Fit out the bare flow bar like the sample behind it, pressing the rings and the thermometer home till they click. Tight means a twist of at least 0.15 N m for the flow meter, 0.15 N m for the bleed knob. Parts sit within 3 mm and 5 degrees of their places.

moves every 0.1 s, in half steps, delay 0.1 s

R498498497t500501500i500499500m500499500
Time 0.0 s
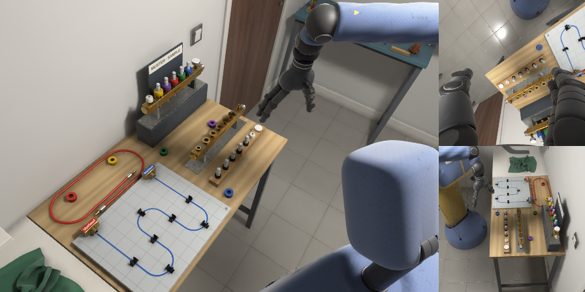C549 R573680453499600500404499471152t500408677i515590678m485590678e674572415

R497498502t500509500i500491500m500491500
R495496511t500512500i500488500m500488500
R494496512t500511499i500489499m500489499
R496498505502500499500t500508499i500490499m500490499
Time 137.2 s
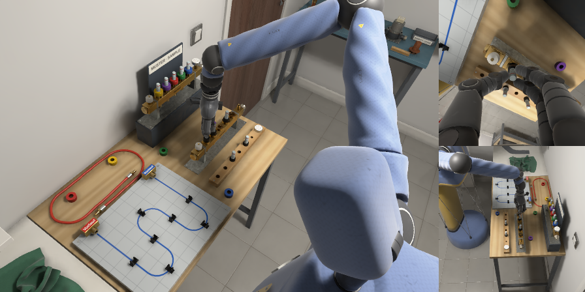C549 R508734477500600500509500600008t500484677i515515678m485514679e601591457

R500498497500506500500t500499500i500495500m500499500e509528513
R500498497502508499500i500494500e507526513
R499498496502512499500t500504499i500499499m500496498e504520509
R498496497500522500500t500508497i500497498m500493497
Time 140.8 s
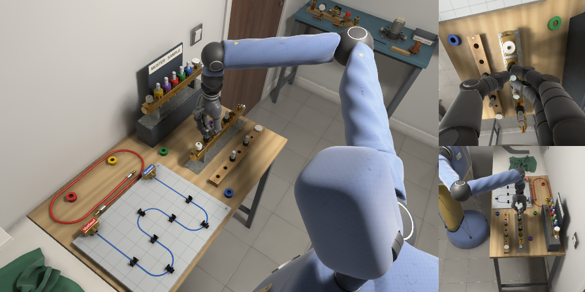C549 R509735477500600500439500579000t500486676i515507677m485508678e614627470

R495496496500562500500
R498496497502524499500
R498496497
R498496497500500500500
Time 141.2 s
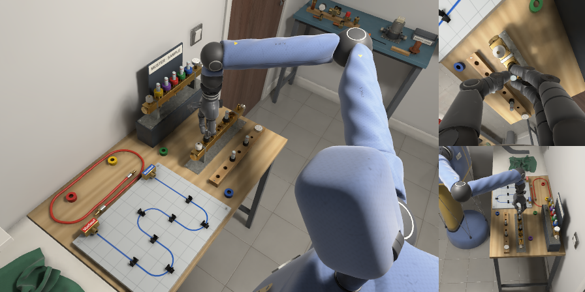C549 R509735477500600500472500596000t500486676i515507677m485508678e613628470

hold
Rm500490496
Rt500509496i500496498m500494497
R499496496500496500500t500502499i500504500m500502499e499492498
R500496497500486500500t500495500i500510501m500509500e500488497
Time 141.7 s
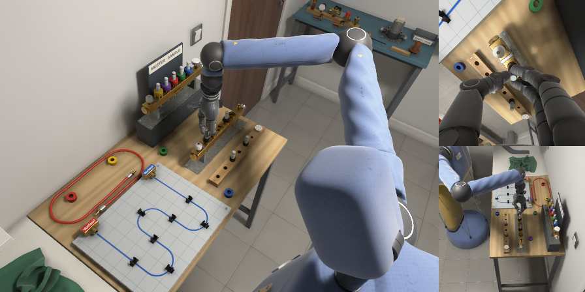C549 R509735477500600500472500596000t500486676i515507677m485508678e613628470

R500496497501476502500t500494500i500510501m500510500
R500496497500450500500t500494501i500510501m500510501
R502496499500422500500i500505501m500505501e499492498
R502496499500408500500t500499500i500501500m500501500
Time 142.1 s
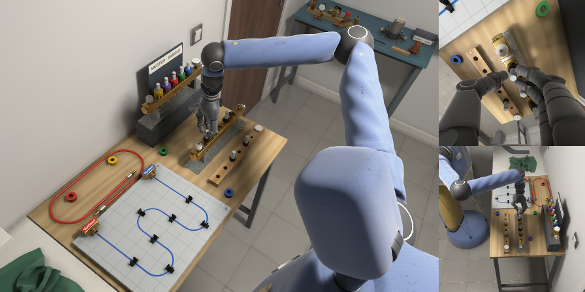C549 R509735477500600500452500588014t500481676i515518678m485518678e613626469

R503496500500404500500m500499500e500488497
R502498499500404500500i500499500
R500496500500406500500e496490498
R500496500500406500500
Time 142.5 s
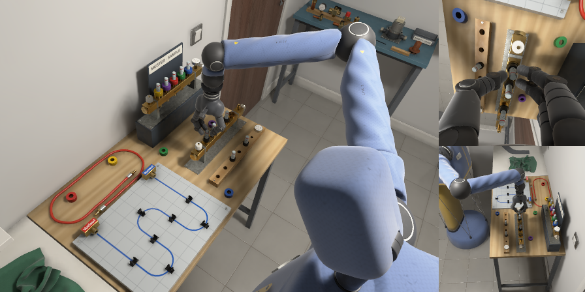C549 R509735477500600500407500536016t500480676i515519678m485519678e614622469

R500496500500406500500e493490497
R500498500500404500500
R498496501500404500500e492484496
R498496501500406500500
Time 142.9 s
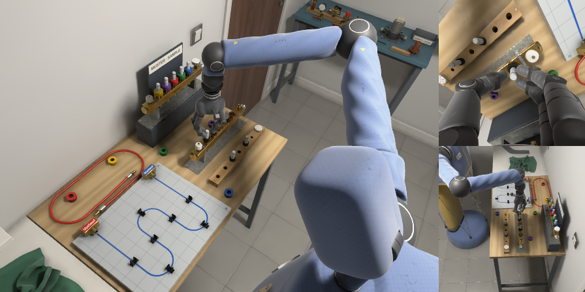C549 R509735478500600500406500465016t500480676i515519678m485519678e613620468

R497496500500406500500
R499498498500406500500e490488497
R497496500500404500500
R496496498500404500500
